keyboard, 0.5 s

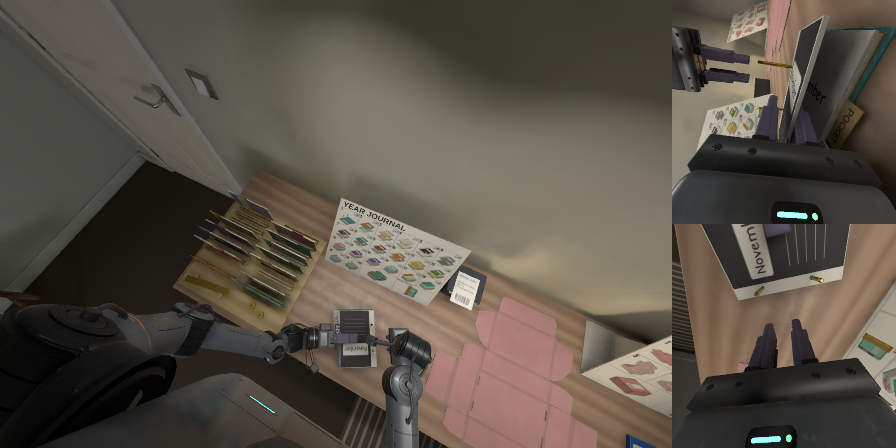R 177 882 -57, -4 100 0, 1 0 100, 24. L 57 941 -44, 98 21 0, -21 98 0, 20. Base. Head 29 68. Camera 981, 0 93 37, 100 0 0

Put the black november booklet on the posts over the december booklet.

L> a46 r2 w1
